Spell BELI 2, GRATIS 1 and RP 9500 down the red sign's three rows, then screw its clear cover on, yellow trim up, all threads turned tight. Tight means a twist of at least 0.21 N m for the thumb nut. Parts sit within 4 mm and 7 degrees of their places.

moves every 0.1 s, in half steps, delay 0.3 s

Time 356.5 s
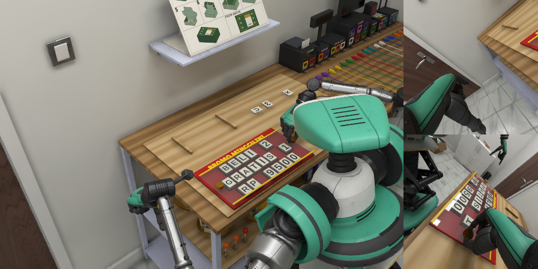C538 R579753557500600500423500436009t515531624i515564626m506544570r490540561l479539555e672705542 L452729445500600500564500423072t515512623i515394624m506456574r490460566l479461560e498712355

R502500499500512500500t503531487i506466485m500500497r500501497
R502500499500524500500t503530487i506467485m500500497l500501498
R502500499499532498500t504529488i506468486m500500497
R504500498499534498500t505528489m500501498r499501499
R503500501500524500500i505469487m500501498r499501499l500501499
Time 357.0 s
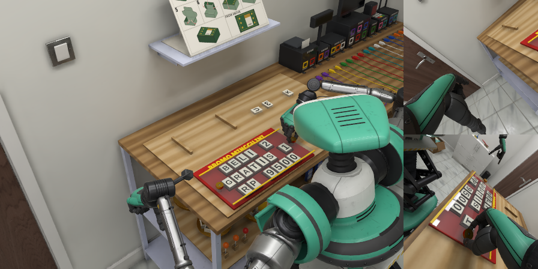C538 R579753556500600500419500441009t514530624i516564626m506544566r491540558l479539553e674706541 L452729445500600500564500423072t515512623i515394624m506456574r490460566l479461560e498712355

hold
Rt510528489i506470487r500502499
Rl500501500
R501500502502502499500
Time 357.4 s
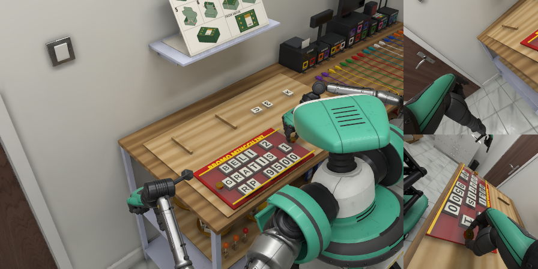C538 R579753556500600500409500457009t510530624i515564626m507545563r490541557l479541551e677706538 L452729445500600500564500423072t515512623i515394624m506456574r490460566l479461560e498712355

Rt511528489
hold
R502500504500502500500t512529489i506470487
R504500503500508500500
